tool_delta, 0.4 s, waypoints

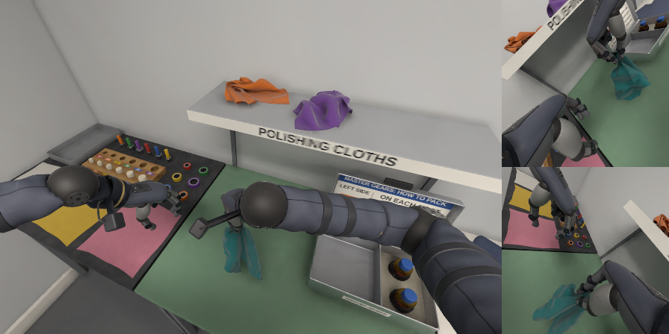R -38 471 298, 0 100 0, -42 0 91, 1, tips 15 34 126, 23 49 125, 8 51 127, -11 43 56, -22 42 51. L -223 479 322, 1 100 0, -70 1 -71, 46, tips 15 -16 124, 23 -77 126, 6 -78 125, -10 -40 66, -22 -40 59. Head 0 43. Camera 722, 0 68 73, 100 0 0

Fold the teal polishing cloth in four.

R493523548500500501499t503534485i497484493m496483490r500500500l501500501 L500500500500500500499t500500500i500500500m500500500r500500500l500500499
